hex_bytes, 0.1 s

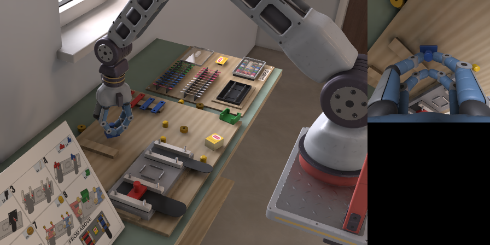R -147 825 1178, -1 100 0, 89 1 45, 12, tips 18 -14 146, 18 14 146, -18 5 143, -18 -7 143. Camera 899, 4 56 83, 100 -6 0

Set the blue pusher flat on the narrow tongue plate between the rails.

75D87778680380273DFFF800800800800800800800800800800800800
